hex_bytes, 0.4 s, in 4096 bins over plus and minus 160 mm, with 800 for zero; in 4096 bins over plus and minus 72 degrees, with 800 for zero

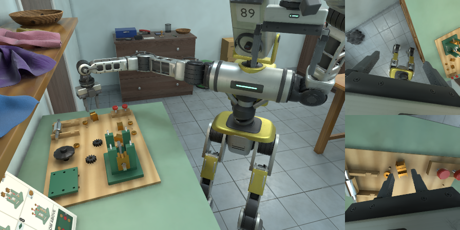R -402 583 1050, 1 100 1, 80 -2 61, 43. L 247 181 522, 0 100 0, -91 0 40, 110. Base. Camera 1486, 0 51 86, 100 0 0

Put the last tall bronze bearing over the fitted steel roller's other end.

8027FB8467FC7FB8059C1800800800800800800000800800800
